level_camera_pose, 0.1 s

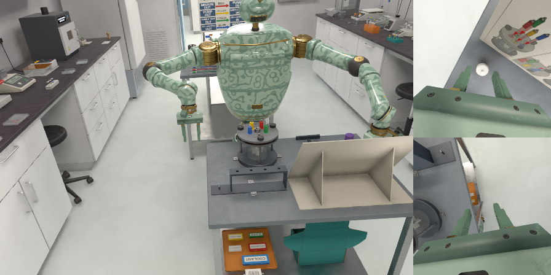R -110 675 1202, 1 98 -20, -100 0 -4, 50. L 664 774 1123, 2 100 0, -93 2 -36, 47. Base. Camera 821, -3 49 87, 100 7 0
R472669550501598480400500496050 L666694531502600500407502464047 B500500500

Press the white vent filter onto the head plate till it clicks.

L666695531502600500407502464047
